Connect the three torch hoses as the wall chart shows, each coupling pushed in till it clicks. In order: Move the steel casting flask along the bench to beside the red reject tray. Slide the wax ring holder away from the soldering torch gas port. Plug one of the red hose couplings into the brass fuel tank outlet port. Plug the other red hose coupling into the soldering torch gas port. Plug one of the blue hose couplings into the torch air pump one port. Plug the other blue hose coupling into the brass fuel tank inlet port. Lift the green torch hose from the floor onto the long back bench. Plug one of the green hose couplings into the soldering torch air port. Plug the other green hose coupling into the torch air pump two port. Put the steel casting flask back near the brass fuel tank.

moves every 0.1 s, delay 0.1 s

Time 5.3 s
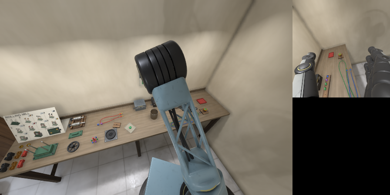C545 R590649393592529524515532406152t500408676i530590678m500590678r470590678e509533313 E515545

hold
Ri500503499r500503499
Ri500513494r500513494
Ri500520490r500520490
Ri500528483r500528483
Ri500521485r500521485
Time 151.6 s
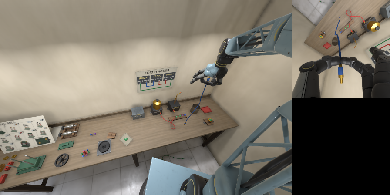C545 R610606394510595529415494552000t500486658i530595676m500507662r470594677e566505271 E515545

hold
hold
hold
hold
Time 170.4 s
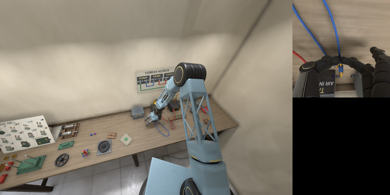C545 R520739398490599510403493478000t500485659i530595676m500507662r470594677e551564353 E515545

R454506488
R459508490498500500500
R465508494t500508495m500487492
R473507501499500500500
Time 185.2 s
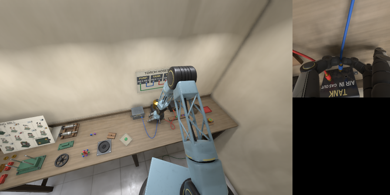C545 R533745408496598520400496502000t500486658i530606671m500509660r470594676e545569355 E515545

R502494495496485502500
R501495499497487502500
R502496503498491501500
R501498502499496501500
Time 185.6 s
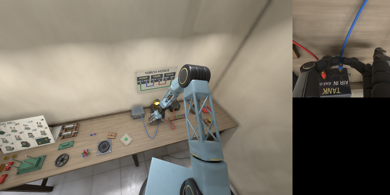C545 R533742406491599513402494481000t500486658i530606671m500509660r470594676e560568356 E515545

Rt500511494m500483490r500500501
Rt500507496i500501499m500488494r500499501
R500500501t500506497m500491495
hold
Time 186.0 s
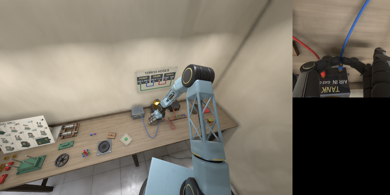C545 R533742406490599512403493477000t500486658i530606672m500509660r470594676e564569356 E515545

R500500500m500490495r500501500
Ri500505497
R500500502502500500500
R499499506504499501500
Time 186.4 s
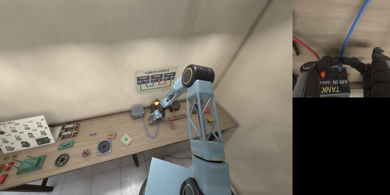C545 R533742407490599512403493477000t500486659i530604673m500510661r470595677e564569356 E515545

R498499507505499501500
R499499507505499501500
R499500504504500501500
hold
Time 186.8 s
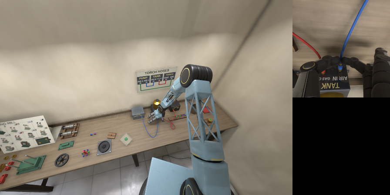C545 R533741410488597519403493475000t500486659i530607671m500510661r470595677e561568356 E515545

hold
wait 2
R499500501
R498500503
R498500504
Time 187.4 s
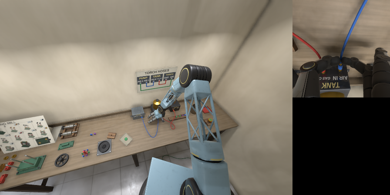C545 R533742410488597520403493476000t500486659i530608671m500510661r470595677e560568356 E515545

R499500504
R499500503
R499500503499500500500
R500501504495500499500
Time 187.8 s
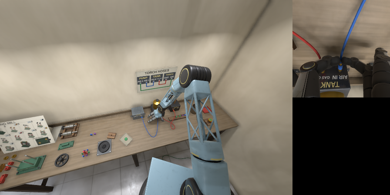C545 R532742411488597520403493476000t500486659i530608671m500510661r470595677e560569356 E515545

R501501506491500498500t500507496m500489494
R500500506489500497500t500508495m500487493
R499499505490499498500t500509494m500486491
R499499505494500499500t500510494m500484490
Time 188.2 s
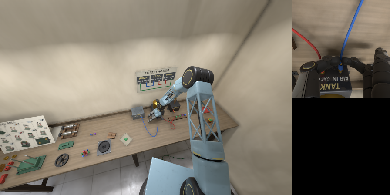C545 R532742412491599509403493477000t500486659i530608671m500510660r470595677e566573358 E515545

R500499504t500511493m500482489
Rt500512493m500481488
hold
hold
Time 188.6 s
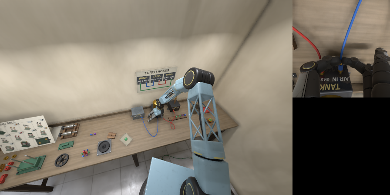C544 R532742413492600504403493477000t500486658i530608671m500509660r470595677e568575359 E515545

R501500502
R501499502
hold
R500500503
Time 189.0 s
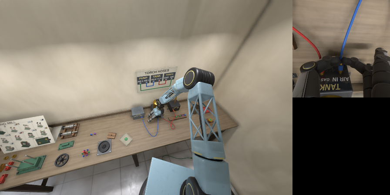C544 R532742413492600504403493477000t500487658i530608671m500509660r470595677e569575359 E515545

R500500505
R500500506
R499500506
R498499506
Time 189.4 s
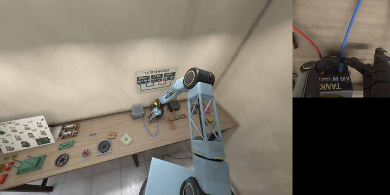C544 R532742413492600503403493477000t500487658i530608671m500509660r470595677e569575359 E515545

hold
hold
R500500504
R500500504
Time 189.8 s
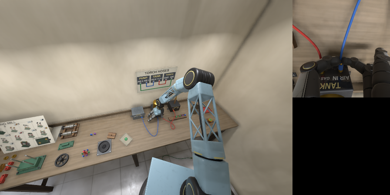C544 R532742414492600503403493477000t500487658i530608671m500509660r470595677e569575359 E515545

Rt500514491m500478485r500501499
R499499505t500519487i500501499m500471478
R499499507m500470478
R499499508t500519487r500499500
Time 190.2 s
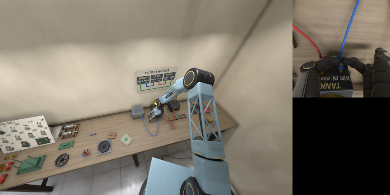C544 R532742414492600503403493477000t500487658i530607671m500509659r470595676e569576359 E515545

R498499510i500502498m500471478
R498499511
R497498512
R496498514
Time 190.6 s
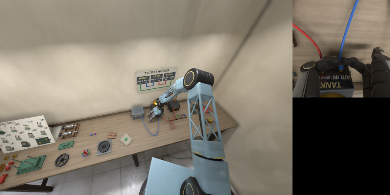C544 R532742415492600503403493477000t500488657i530603674m500508659r470594676e569576360 E515545

R500501501500500500500
R499500500
hold
hold
